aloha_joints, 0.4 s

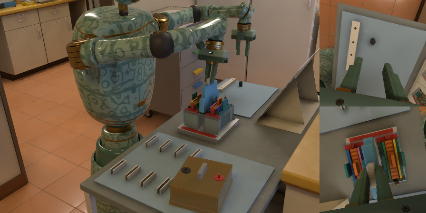R joints 110 -10 -90 71 -134 136 121, 459 67 218, 0 -27 -96, -100 1 0, 12. L joints 86 90 -68 100 132 -119 -41, 406 533 190, 0 0 -100, 100 -2 0, 36. Torso joints 262. Base. Camera 1043 -1094 725, -53 73 -43, 82 57 -5
[1.503, 1.566, -1.189, 1.737, 2.300, -2.085, -0.711, 0.32, 1.920, -0.180, -1.574, 1.235, -2.344, 2.369, 2.107, 0.11, 0.262, 0.000, 0.000, 0.000]

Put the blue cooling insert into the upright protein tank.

[1.503, 1.567, -1.190, 1.737, 2.300, -2.085, -0.712, 0.32, 1.908, -0.189, -1.579, 1.228, -2.348, 2.361, 2.113, 0.00, 0.262, 0.000, 0.000, 0.000]
